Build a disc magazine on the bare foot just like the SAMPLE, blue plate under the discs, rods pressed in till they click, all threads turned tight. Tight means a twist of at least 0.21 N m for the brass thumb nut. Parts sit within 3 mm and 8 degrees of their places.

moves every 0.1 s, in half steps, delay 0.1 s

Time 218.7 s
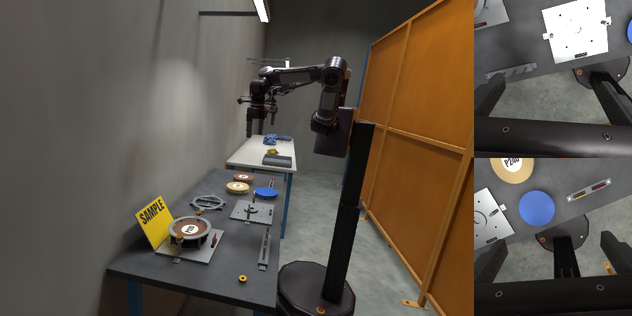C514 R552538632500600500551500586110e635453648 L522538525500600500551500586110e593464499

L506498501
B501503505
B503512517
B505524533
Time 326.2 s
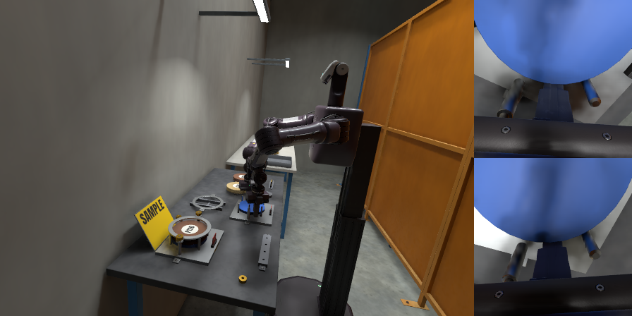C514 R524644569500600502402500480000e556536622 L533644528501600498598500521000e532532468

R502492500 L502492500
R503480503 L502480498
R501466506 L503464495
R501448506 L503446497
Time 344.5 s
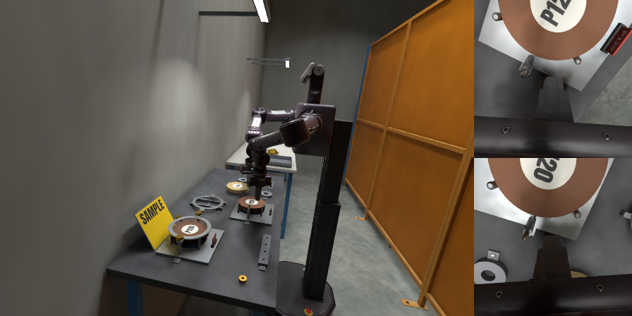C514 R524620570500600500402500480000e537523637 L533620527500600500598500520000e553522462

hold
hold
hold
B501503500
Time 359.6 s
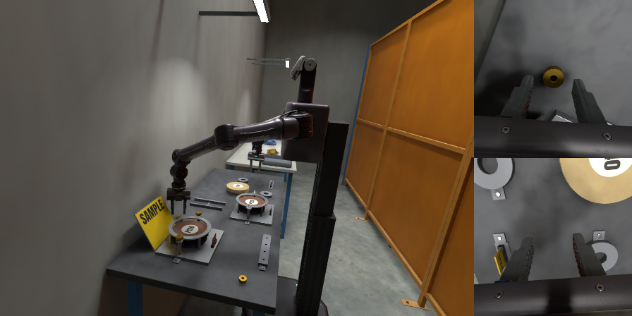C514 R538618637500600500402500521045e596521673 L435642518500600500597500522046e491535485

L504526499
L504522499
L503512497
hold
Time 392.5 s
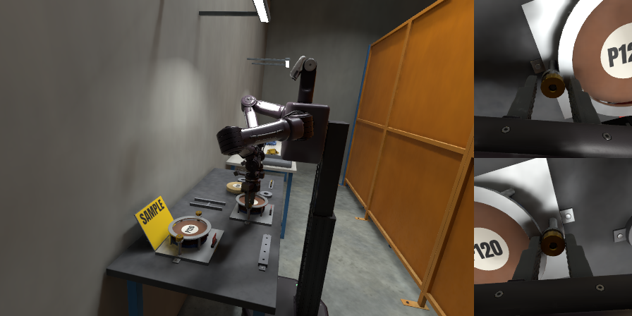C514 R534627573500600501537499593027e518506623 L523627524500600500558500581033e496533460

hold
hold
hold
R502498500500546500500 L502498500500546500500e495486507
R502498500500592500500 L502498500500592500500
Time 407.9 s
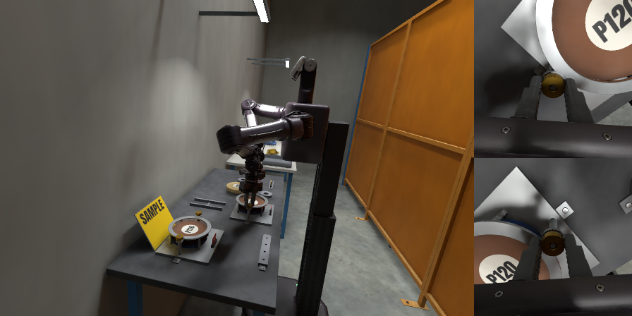C514 R534628573500600501580499559027e520512629 L523628524500600500593500538027e496532461

R502498500500608500500 L502500502500608500500e492480512
R502498500500608500500 L502500502500608500500
R502498500500606500500 L502500502500608500500
R504498499500608500500 L502500502500608500500e494482511
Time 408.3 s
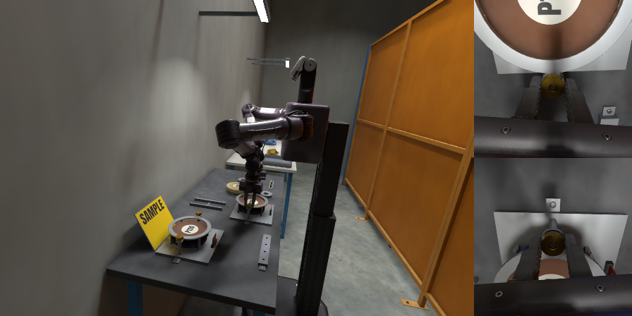C514 R533628573501600500598499480027e522519634 L523628524500600500591500458027e494528464

R504498499500608500500 L502500502500608500500
R504498499500608500500e509520514 L502500502500608500500
R504498499500608500500 L502500502500608500500
R504498499500608500500 L502500502500608500500e493476516
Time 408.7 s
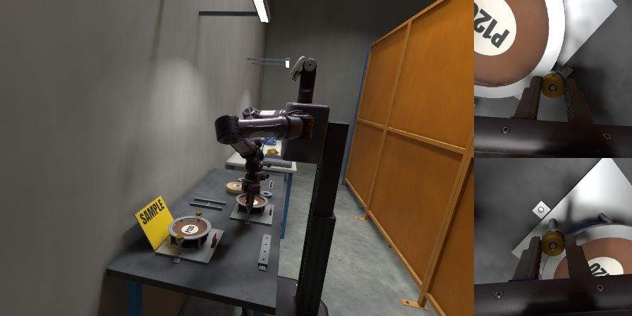C514 R533628573501600500551500414027e524525637 L523628524500600500529500404027e493524466

R504498499500606500500 L502500502500606500500
R504498499500606500500 L502500502500606500500e497492505
R504498499500608500500 L502500502500608500500e500500500
R504498499500608500500 L502500502500608500500
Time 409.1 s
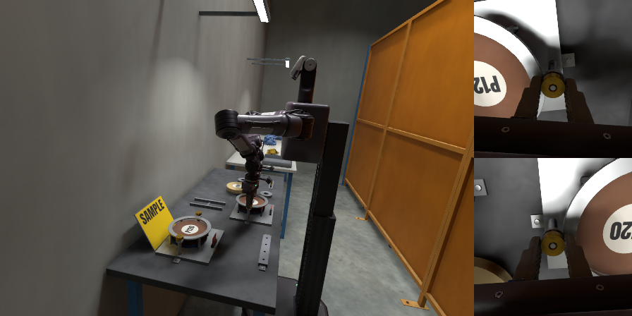C514 R533628573501600500471500404027e526530640 L523628524500600500449500414027e492520469

R504498499500608500500 L504500499500608500500e499502496
R504498499500608500500e497500497 L502500500500608500500
R503498497500608500500e493492495 L504500499500608500500e500496500
R503498497500608500500 L504500499500610500500e501508494
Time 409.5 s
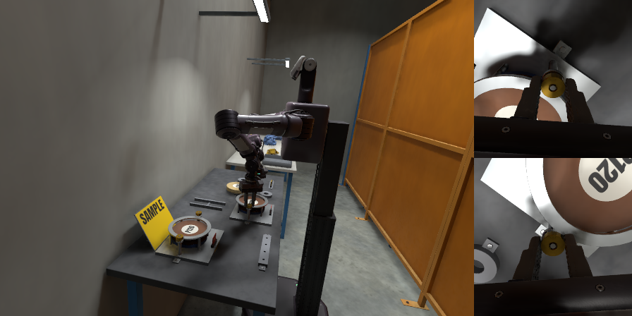C514 R533628573500600500410500457027e528533641 L523628524500600500402500479028e492519469

R503498497500608500500e498496500 L502498500500610500500
R502498500500608500500e498492498 L502498498500608500500e500498498
R502498500500608500500e500500502 L502500500500608500500e501500494
R502498500500608500500e499496496 L502500500500610500500
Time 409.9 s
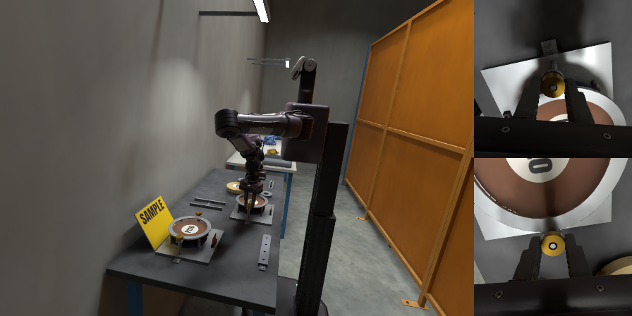C514 R534628573500600500407500537027e527532641 L523628524500600500419500558028e492520469

R502500500500602500500 L502500500500602500500
R502500500500564500500e503506503 L502498500500564500500
R504500499500522500500
hold
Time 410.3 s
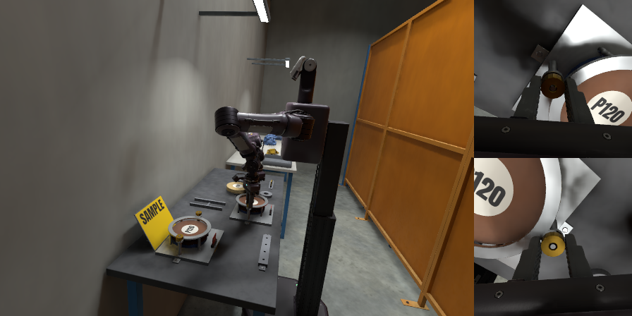C514 R533628573500600500451500587027e527533641 L523628524500600500474500596027e492517471

hold
R504500499500500500510 L502498500500502500510
R504500499500500500508 L502498500500502500508
hold
hold
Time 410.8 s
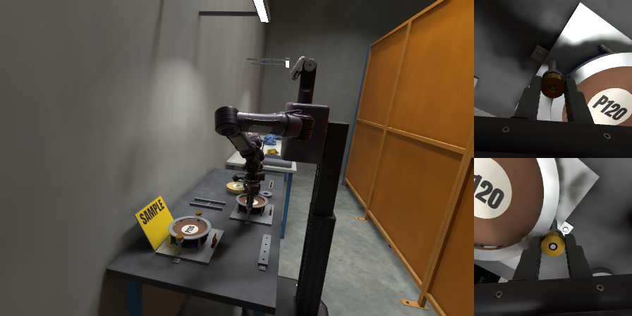C514 R533628573500600500453500588030e527533641 L523628524500600500475500597027e492517471

hold
hold
R500498500500492500500 L502498500500492500500
R500492500500454500500 L502494500500454500500
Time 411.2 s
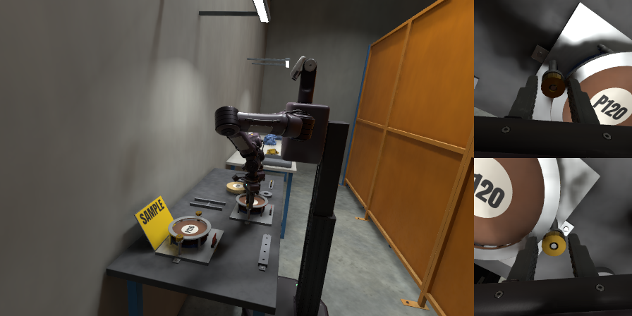C514 R534628573500600500452500588035e527533641 L523628524500600500475500597035e492517471

R502486500500414500500e492472500 L502488502500414500500
R504484499500398500500e491468496 L502484500500396500500
R502484500500394502500e491466496 L504484499500392500500
R502490500500394502500e493474495 L504490499500394500500
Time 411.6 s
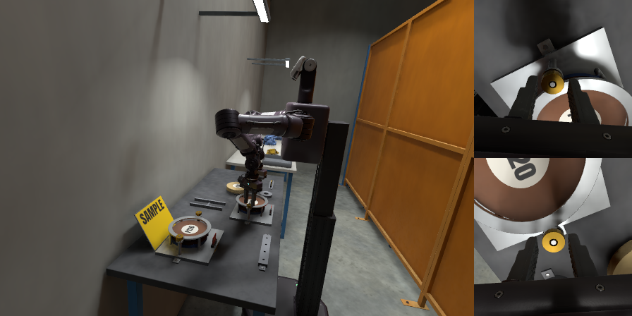C514 R534625573500600500409500541035e526528640 L523625524501600500421500562035e493519468

R502496500500394500485e492474493 L502498500500394500485
R502500500500394500500 L502500502500394500500
R500500500500392500500 L500500502498392500500
R502498502500392500500 L502498500498394500500
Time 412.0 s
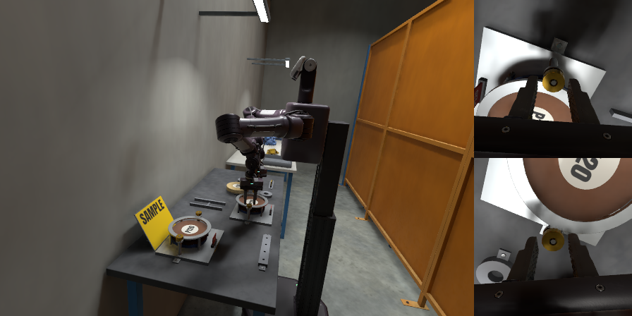C514 R534625573500600500408500461031e524523638 L523625524501600501401501484035e494523464

R502498502500402500500e492474490 L504500499500402500500
R502502500500440500500 L502502500500440502500
R502506498500480500500 L502506500500480502500
R502508502 L502508502
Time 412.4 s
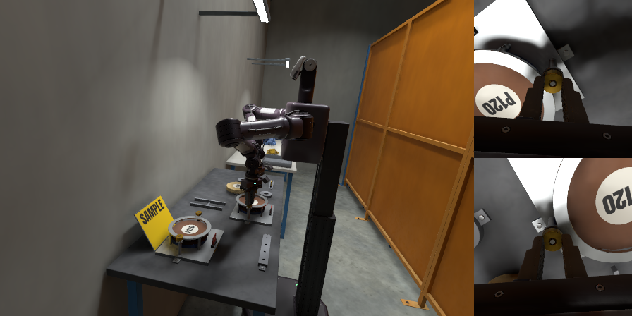C514 R534625572500600500444500417020e523518635 L523625524500600500426500433020e495527463

R502508502500508500500 L502506502500508500500
R502506502500546500500 L502506502500546500500
R502506502500588500500 L502506502500586500500e494484511
R504506501500606500500 L500506502500604500500
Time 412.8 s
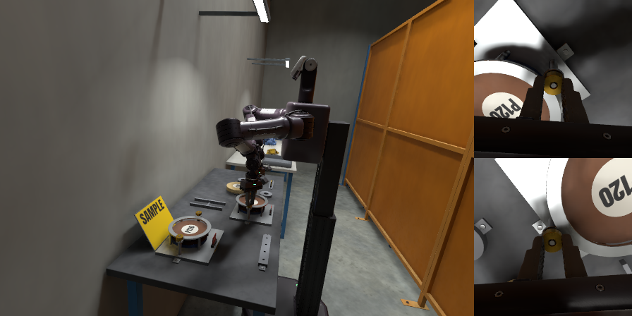C514 R534626573500600500426500432020e523520636 L524626524500600500412500452020e494527463

R502506500498608500500 L497506503500608500500
R500506500498608500500e511524512 L498506500500608500500
R502506498500608500500 L500506500500608500500
R501506496500608500500 L502506500500608500500
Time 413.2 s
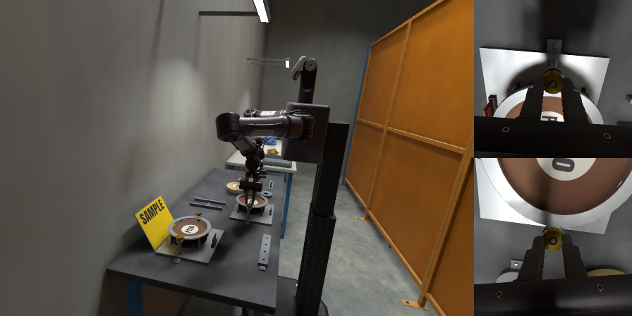C514 R534626573500600500400500508020e525525639 L523626524500600500405500531020e493522466

R501506496498608502500 L504506499500608500500e494480520
R500506500500608502500e508522508 L503506497500608500500
R500506500500600500500 L502506498500600500500
R498506498498560500500 L498506498500562500500
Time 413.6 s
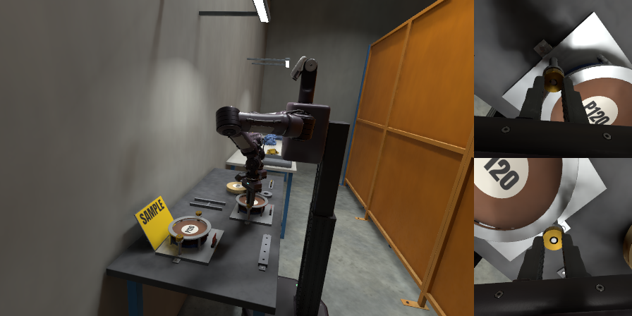C514 R534626573500600500438500578020e527531640 L524626524500600500458500591020e492517470

R496506499500520502500
hold
R498506498 L500506498500500500500
hold
hold
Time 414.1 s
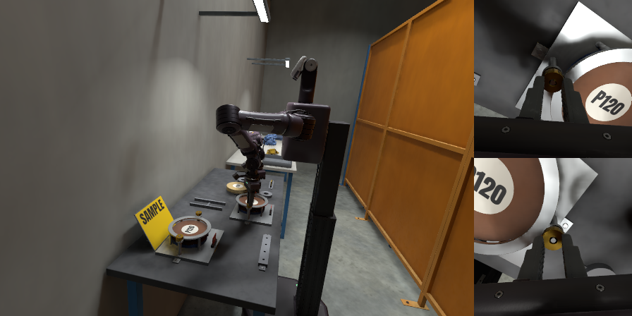C514 R534626573500600500453500588020e528532641 L523626524500600500476500597020e492516471

R498508498 L500508498
R498510498500502500500 L500510498500502500500
R498510498500516500500 L500510498500514500500
R498510498500530502500 L500510498500528500500
R498510498500534502500 L500510498500534500500
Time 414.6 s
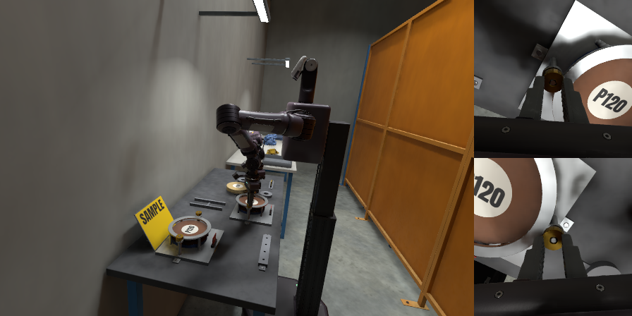C514 R534626573500600500461500592020e528533641 L523626524500600500484500599020e492515471

R496510499500532500500 L498510500500532500500
R496510499500522500500 L500510500500520500500
Re497498495 L500510498500508500500
R498510500500500502500
